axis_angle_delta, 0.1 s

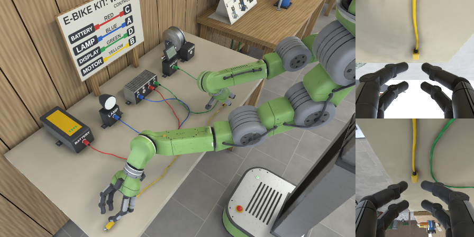R 424 2 914, -2 -62 -79, 100 -4 0, 20, tips 18 -18 147, 18 18 147, -18 18 146, -18 -18 147. L 451 686 916, 4 72 -69, -100 5 0, 21, tips 18 18 147, 18 -19 146, -18 -18 146, -18 18 146. Base. Camera 104 797 1713, 39 -53 -75, -80 -59 0

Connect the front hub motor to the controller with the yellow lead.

right position: 0.0 -0.4 -0.2; gripper: 2.0; thumb: 0.0 0.0 0.0; middle: 0.0 0.0 0.0; ring: 0.0 0.0 0.0
left position: 0.0 0.4 -0.3; gripper: 2.0; index: 0.0 0.0 0.0; middle: 0.0 0.0 0.0; ring: 0.0 0.1 0.0
base: 0.0 0.0 0.0
